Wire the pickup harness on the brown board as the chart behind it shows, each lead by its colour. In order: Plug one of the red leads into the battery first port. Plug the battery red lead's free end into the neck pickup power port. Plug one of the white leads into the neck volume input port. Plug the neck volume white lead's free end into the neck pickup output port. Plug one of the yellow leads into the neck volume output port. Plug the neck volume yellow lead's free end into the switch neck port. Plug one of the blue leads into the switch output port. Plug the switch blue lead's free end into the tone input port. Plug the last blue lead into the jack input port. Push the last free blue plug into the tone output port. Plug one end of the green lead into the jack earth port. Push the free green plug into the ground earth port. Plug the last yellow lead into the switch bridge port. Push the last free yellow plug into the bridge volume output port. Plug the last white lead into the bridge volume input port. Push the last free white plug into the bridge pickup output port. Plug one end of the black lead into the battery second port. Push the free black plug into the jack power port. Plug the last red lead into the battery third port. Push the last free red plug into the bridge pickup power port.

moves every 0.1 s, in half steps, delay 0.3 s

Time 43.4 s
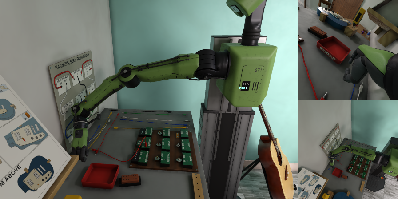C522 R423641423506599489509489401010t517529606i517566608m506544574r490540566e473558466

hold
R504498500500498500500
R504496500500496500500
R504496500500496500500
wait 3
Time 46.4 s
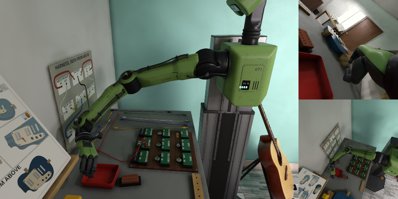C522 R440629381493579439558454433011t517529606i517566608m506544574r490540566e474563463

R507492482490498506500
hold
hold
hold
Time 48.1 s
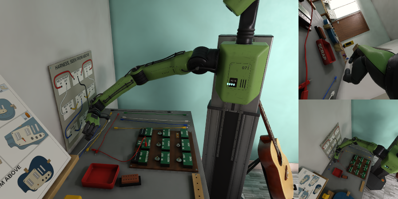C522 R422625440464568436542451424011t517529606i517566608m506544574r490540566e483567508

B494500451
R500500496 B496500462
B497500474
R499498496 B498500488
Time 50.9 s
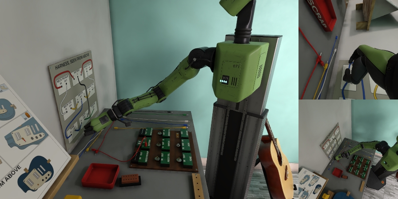C522 R421626452427563526456486411011t517529606i517566608m506544574r490540566e510601521

hold
R500478500502498503500
R500456500503498508500
R500446500504496509500
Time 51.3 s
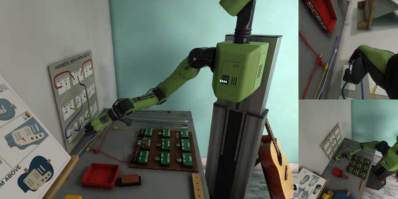C522 R422625452429564529454488412011t517529606i517566608m506544574r490540566e510603518

R500444500506496511500
R500448500504496509500
R500458500503498508500
R501476502
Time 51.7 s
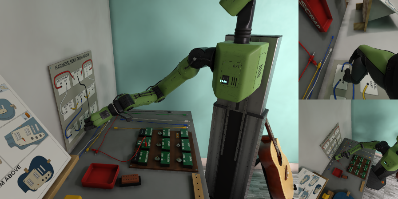C522 R422616452424559529456488411011t517529606i517566608m506544574r490540566e508600520

hold
hold
hold
R500504500
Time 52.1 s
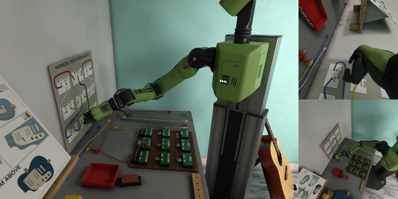C522 R422609452421554529458488410011t517529606i517566608m506544574r490540566e505596522

R500516500e500516500
R500534500e501532502
R499546498e501542502
R499550498e503544500
R502546499501500502500e501544502
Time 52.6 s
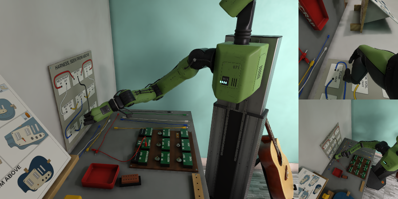C522 R422611452421555529458488410011t517529606i517566608m506544574r490540566e506597522

R502542499e501542502
R502536499e498540501
R502522499e497530502
hold
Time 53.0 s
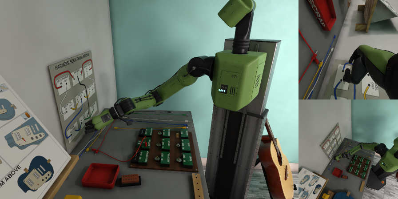C522 R422622452421554529458488410011t517529606i517566608m506544574r490540566e506607522

R500500500
hold
hold
R497524500499498498500
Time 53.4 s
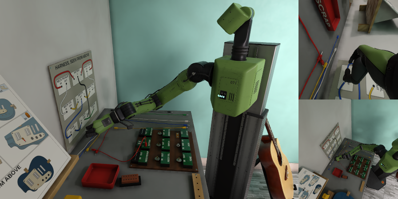C522 R422626452421554529458488410011t517529606i517566608m506544574r490540566e505614522

R497548500499496496500
R497558500500496493500
R499560498500498493500
R502560499498496494500
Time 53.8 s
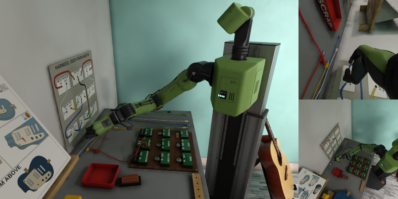C522 R421629452422555528459488410011t517529606i517566608m506544574r490540566e506614522

R503556500498496494500
R503546500498498494500
R502534499
R502522499
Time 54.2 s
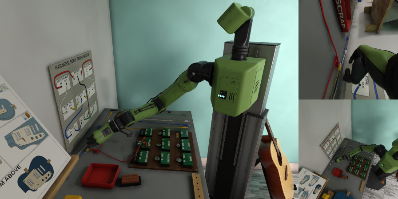C522 R421643452424559526461489409011t517529606i517566608m506544574r490540566e510619520

R500516500499500498500
hold
hold
Ri500499500
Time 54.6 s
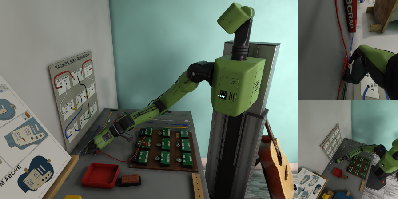C522 R421649452425561525461490408011t517529606i517566608m506544574r490540566e512621519

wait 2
Rt500501500
Rt500504500i500496500
Rt500505500i500495500
Ri500495500
Ri500495500
Rt500501500i500495500
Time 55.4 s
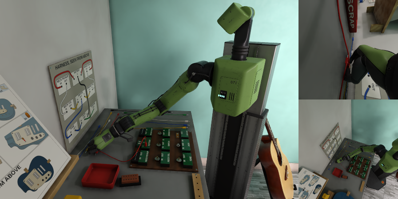C522 R421650452425562525461489409007t517531606i518563608m506544574r490540566e512622519

Rt500502500i500495500
Rt501502500i501495500
Rt501500500i500499500
Rt501501499i501497498m500500499
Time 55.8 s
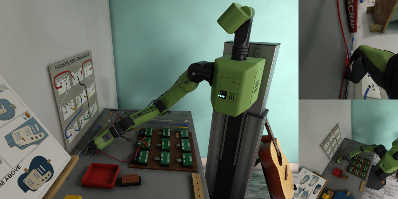C522 R421650452425562525461489409001t517534607i518558608m506544574r490540566e512622519

Rt500503497i501496496m500500497r500500497
Rt500504497i501495496
Rt500505498i501494498m500500497r500500497
Ri501495498m500500497r500500497
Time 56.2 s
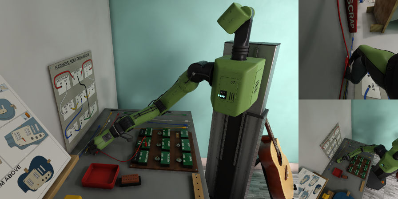C522 R421650452425562525461489409000t518535606i519556608m506544574r490540566e512622519

R500494500m500500497
R500486500501500502500m500500497r500500497
R502480499m500500497r500501497
R502476499501500502500
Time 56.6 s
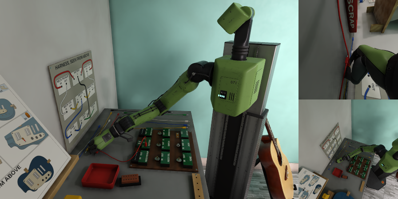C522 R421650452425562525461489409000t517535606i519555608m506544569r490540561e512621519

R500470500502500503500m500500497r500501498
R500464500501500504500
R500462500501502504500m500501497r500501498
R500466500501502504500
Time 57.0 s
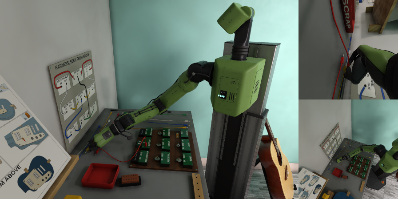C522 R422645452424560525461490409000t517535606i519555608m506544566r490541558e511620519

R500480500
hold
R500498500
hold
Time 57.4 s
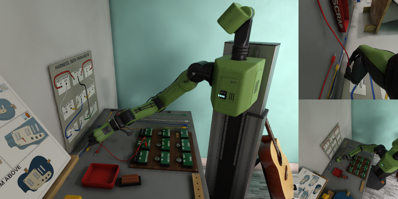C522 R421638452423558526461489409000t517535606i519555608m506545563r490542556e509618521

R500498500
R500490500e500490500
R500474500e500474500
R500458500e500462500
R500450500e498456501
R500450500e498454501
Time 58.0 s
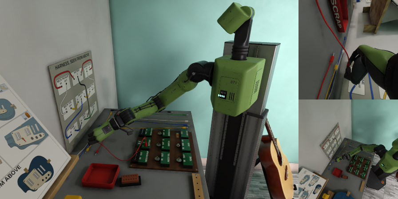C522 R421637452423557526461489409000t517535606i519555608m506545563r490542556e509617521

R500456500e500458500
R500470500t502505498r500501500e503464498
Re503482498
R500498500
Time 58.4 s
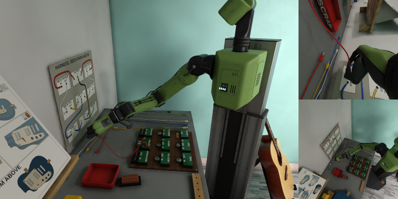C522 R421626452422557527460489409000t517535606i519555608m506545563r490542556e509607521

hold
hold
hold
R518482494492506496500
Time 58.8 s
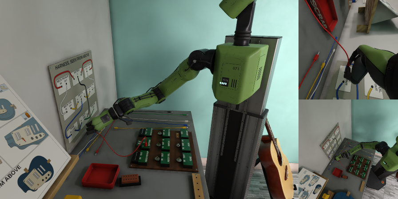C522 R421623452423558526461489409000t518535606i519555608m506545563r490543556e509602521

R535468486481512492500t501511495i501491495m500500501r500500501
R548468481476514488500t502518490i503485490m500500502
R557476479474516485500t503521487i504482487m500500501
R562486479471516482500t503522486i504480486
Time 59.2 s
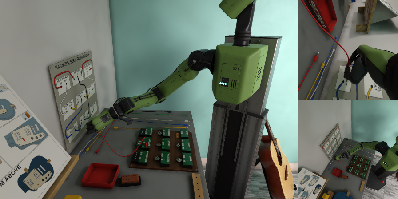C522 R424620451425560526458486411000t518535606i519555608m506545563r490543556e509602522

R560494480471514482500i505480486m500500499r500500499
R557498479471514482500
R556500481471514482500
R556502481471512482500
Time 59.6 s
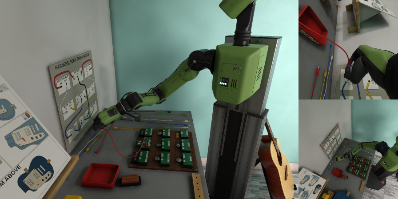C522 R437616446435574520445474421000t518536607i519555608m506545564r490543557e511604521

R554504482473512480500
R551502481473514480500
R551502481473514480500
R551502481473514480500
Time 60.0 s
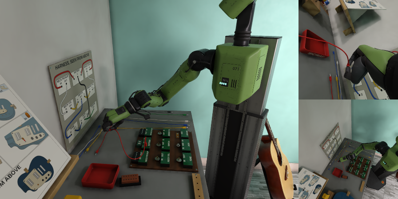C522 R448616442446584510435466432000t518535607i519555609m506545563r490543556e514607520

R548502481473512480500
R546502481473512480500
R546502481473514480500
R544502482473514480500
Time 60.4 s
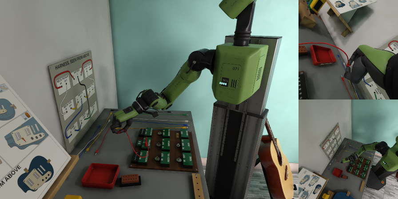C522 R460617438459591496423464447000t518535607i519555609m506545563r490543556e519612517

R541504481473514480500
R538506481474514479500
R535510483476516478500
R534514485478516477500
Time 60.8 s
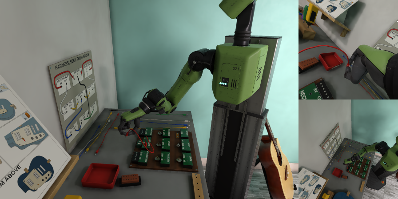C522 R470617433472594480413466463000t518535607i519555609m506545563r490543556e525616514

R532516486478516477500
R534518489479516476500
R534520492481516474500
R529532496484514479500
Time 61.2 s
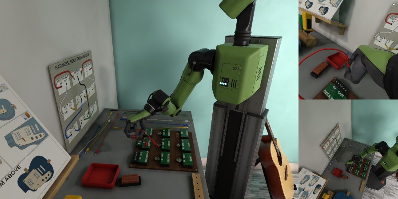C522 R478619429484592465405476480000t518535607i519555609m506545563r490543556e531620511

R523546498488508484500
R512554499493502490500
R503554500496498495500
R500542500
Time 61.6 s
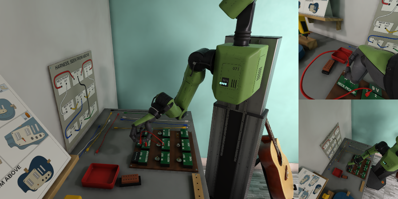C522 R486626426496588452400492495000t518535607i519555609m506545563r490543556e542624510

R500526500500498497500
R500512500t503522485i505479484
hold
R501500502500500500500
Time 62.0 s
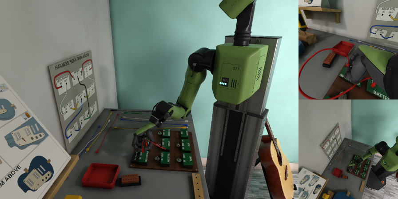C522 R487635426499586450400496495000t518535607i519555609m506545563r490543556e546624513

hold
R500500500
hold
hold
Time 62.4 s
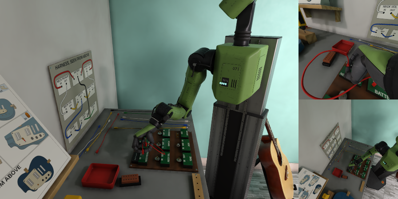C522 R487637426499587450400496495000t518535607i519555609m506545563r490543556e546624513

hold
R500506500498498501500
R501510502
R501512502500498500500
R500510500500498500500
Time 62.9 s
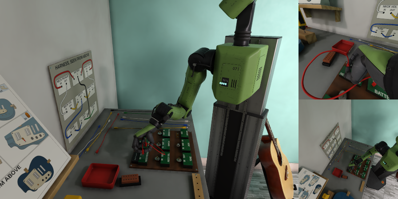C522 R487637427499587450400496495000t518535607i519555609m506545563r490543556e546624513

R499508498
R500508500500498500500
R500508500
R500508500
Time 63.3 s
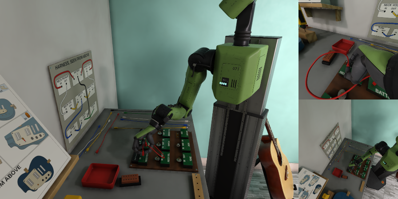C522 R487640427499586450400495493000t518535607i519555609m506545563r490543556e547623514

hold
R500506500
hold
hold
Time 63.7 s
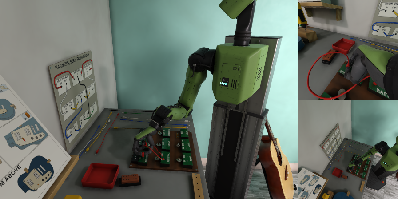C522 R488641427500586449400495492000t518535607i519555609m506545563r490543556e548623515

hold
R498504501
R497504500
R499506498
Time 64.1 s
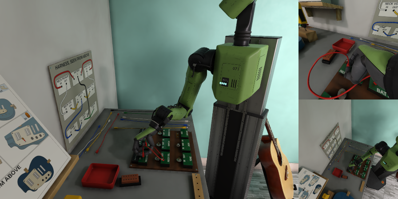C522 R488641427500586449400495492000t518535607i519555609m506545563r490543556e548623515

R502504499
R501504502
hold
R501502502
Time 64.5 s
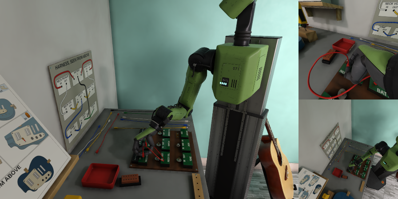C522 R488641426500586450400495492000t518535607i519555609m506545563r490543556e548623514

R500504500
hold
hold
hold
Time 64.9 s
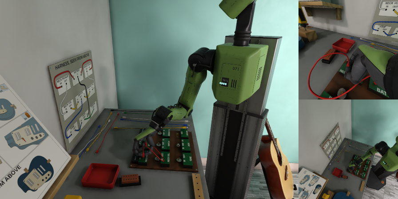C522 R488642427500586449400495492000t518535607i519555609m506545563r490543556e548623515

hold
R497504500
R497506500
R500508500
hold
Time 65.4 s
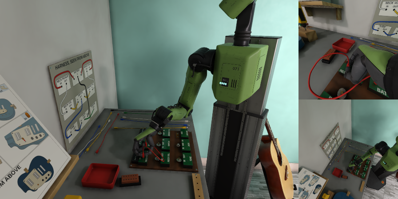C522 R488642427500586449400495492000t518535607i519555609m506545563r490543556e548623515

hold
hold
hold
hold
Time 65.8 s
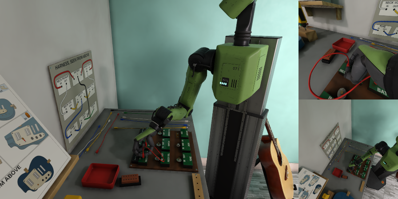C522 R488642427500586449400495492000t518535607i519555609m506545563r490543556e548623515

R497510500
R497512500500498500500
R497516500
R497518500
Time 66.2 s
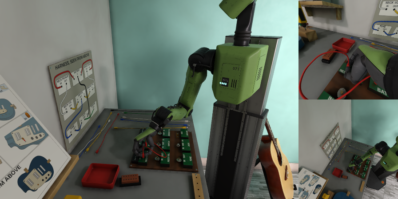C522 R488642427500586449400495492000t518535607i519555609m506545563r490543556e548623515

R497520500
R497514500
R498514501502500499500
hold
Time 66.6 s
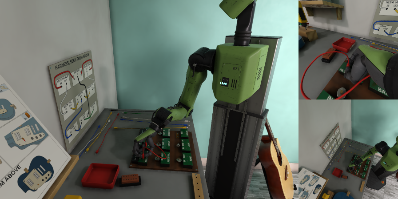C522 R488644426500586449401495491000t518535606i519555609m506545563r490543556e549623515

hold
R498508501t501512494i502488493
R501502502500500500500t500500501i500499500
R501500502t500498500i500501500
Rt499499500i499500500
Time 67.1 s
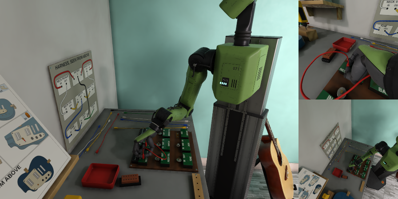C522 R488644426500586449401494491000t518535606i519555608m506545563r490543556e549623515

R501494504t500498500i500501500
R500486510500500503500t500497500i500502500
R500476520501500504500t500493501i499510499m500499504r500499504
R499470526501500504500t499496500i498510498m500498507r500499505
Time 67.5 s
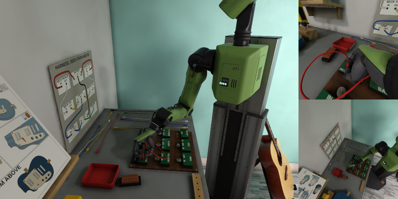C522 R488644427500586449401495491001t518534607i519556609m506545563r490543556e549623516

R492458526500502507500i499505499m500498507r500499505
R482446523498502511500m500500506r500499505
R471436524495502514500m500501504r500499504
R462430526494502515500m500501503r500499504
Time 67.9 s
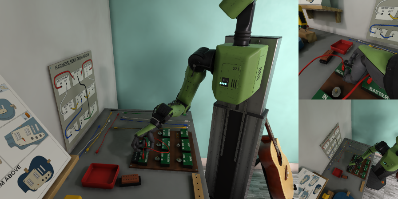C522 R487636432496586449401490492010t518529607i517566608m506543569r490542561e544619523

R460436523487500512500
R460444520482496506500
R468456511486496501500
R483476500493498500500
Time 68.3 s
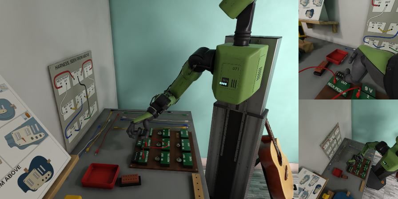C522 R480623437487583446402481493010t517529607i518565608m506544573r490541565e531610533

hold
hold
hold
R498500501
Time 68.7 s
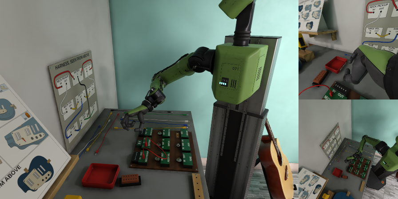C522 R475616439488578439402479493010t517529607i518565608m506544574r490540566e513587544

hold
hold
R502498499
R500488500e500486500
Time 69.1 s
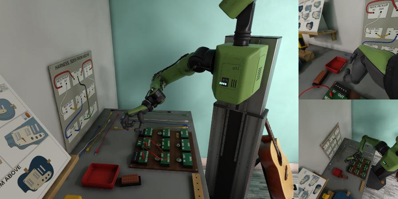C522 R475616439487578439403479493010t517529607i518565608m506544574r490540566e513587544

R500474500e500470500
R500466500e503466500
R502472499e503472500
R502486499e503486500
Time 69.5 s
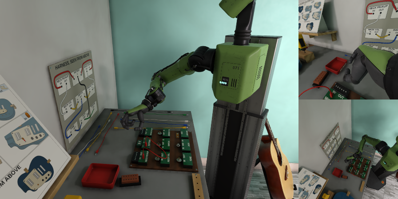C522 R475613439487578439403479493010t517529607i518565608m506544574r490540566e513583544

Re502498499
hold
hold
hold
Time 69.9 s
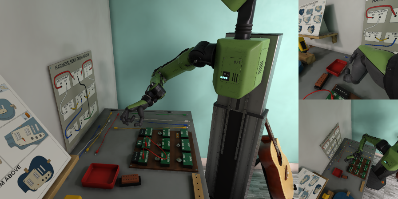C522 R475609439487578439403479493010t517529607i518565608m506544574r490540566e513580544

B499500503
B496500516
B491500534
B487499550
B484499558
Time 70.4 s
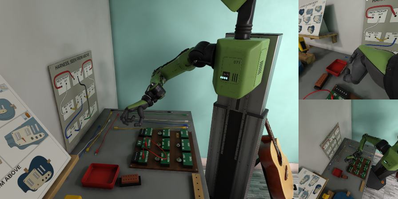C522 R475609438488578439403479492010t517529607i518565608m506544574r490540566e512580543

R502500499 B484499558
B486499552
B490500539
B494500522
